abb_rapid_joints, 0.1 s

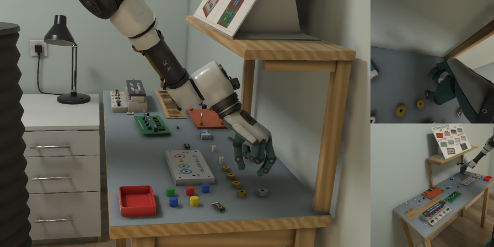R joints -47 69 68 31 -38 114, 115 -779 41, 1 -1 -100, -10 -100 1, 32, tips 14 23 124, 24 70 126, 7 70 125, -10 40 66, -22 39 59. Torso joints 448. Base. Camera -916 -978 474, 90 32 -31, 35 -94 4
MoveAbsJ [-47.0,68.5,68.4,30.7,-37.7,114.2], vmax, fine, tool0;
g_MoveTo 31.7;
Set_thumb [14.4,23.1,123.9];
Set_index [23.9,69.5,125.7];
Set_middle [6.6,70.0,125.3];
Set_ring [-9.9,40.3,65.8];
Set_little [-21.7,38.6,59.2];
Set_torso [447.8];
Set_base [0.0,0.0,0.0];

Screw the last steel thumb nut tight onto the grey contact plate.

MoveAbsJ [-44.2,65.9,59.0,36.3,-31.5,103.0], vmax, fine, tool0;
Set_thumb [14.4,23.0,123.6];
Set_little [-21.2,38.8,58.7];
Set_base [0.1,0.1,0.0];
